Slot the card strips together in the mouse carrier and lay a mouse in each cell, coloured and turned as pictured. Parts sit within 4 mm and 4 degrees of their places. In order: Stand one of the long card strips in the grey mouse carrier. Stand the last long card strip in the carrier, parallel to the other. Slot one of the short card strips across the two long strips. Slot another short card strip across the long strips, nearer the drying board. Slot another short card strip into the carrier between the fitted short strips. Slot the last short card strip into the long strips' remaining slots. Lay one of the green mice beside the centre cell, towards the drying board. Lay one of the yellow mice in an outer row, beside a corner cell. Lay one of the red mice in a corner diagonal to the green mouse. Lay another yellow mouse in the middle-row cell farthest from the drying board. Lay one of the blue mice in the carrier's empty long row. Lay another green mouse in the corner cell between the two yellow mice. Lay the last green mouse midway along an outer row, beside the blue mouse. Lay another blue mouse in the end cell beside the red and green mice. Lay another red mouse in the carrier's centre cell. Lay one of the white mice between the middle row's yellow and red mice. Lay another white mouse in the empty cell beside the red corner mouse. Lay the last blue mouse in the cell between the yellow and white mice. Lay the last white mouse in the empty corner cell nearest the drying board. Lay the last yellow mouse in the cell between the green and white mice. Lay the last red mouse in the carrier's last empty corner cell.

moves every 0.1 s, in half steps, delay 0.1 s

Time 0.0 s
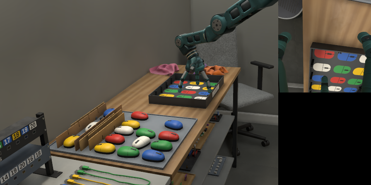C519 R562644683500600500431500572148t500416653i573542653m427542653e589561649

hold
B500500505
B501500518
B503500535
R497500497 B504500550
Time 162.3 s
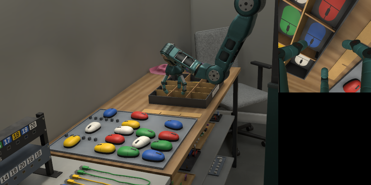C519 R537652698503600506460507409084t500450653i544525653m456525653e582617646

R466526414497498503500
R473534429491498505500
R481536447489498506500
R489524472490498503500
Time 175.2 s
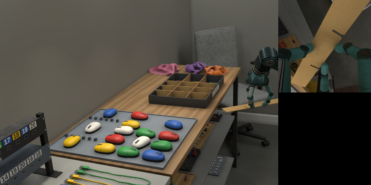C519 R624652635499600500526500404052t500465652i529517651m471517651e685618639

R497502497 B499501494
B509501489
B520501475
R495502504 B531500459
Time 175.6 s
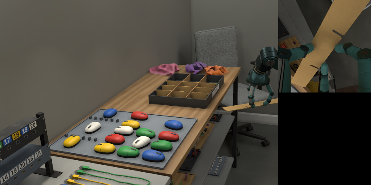C519 R622651638499600500524500403052t500465652i529517651m471517651e684618641

B540499445
B548498437
R497502503 B555497430
B561496424
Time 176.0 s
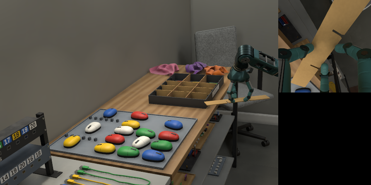C519 R604652657499600500511500401052t500465652i529517651m471517651e670618649

B565495421
B567494419
B567494420
R501500504 B565494424
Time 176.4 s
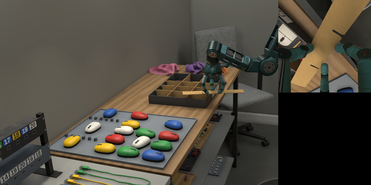C519 R582652694499600500488500401052t500465652i529517651m471517651e645618670

B561494430
B556495437
B549496447
R501498497 B541496456
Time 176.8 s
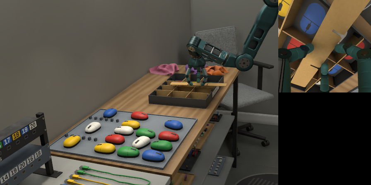C519 R569652731500600500467500405052t500465652i529517651m471517651e626618696

B531497467
B521498481
B510498493
R502496493
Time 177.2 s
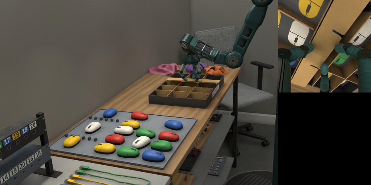C519 R566652749500600500459500409052t500465652i529517651m471517651e617617711

hold
hold
hold
R499502503
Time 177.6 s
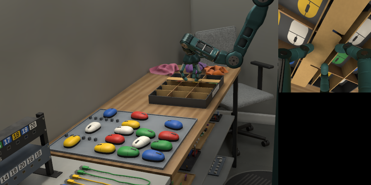C519 R566652747499600500459500409052t500465652i529517651m471517651e617617711

hold
hold
hold
R501496516 B500500500
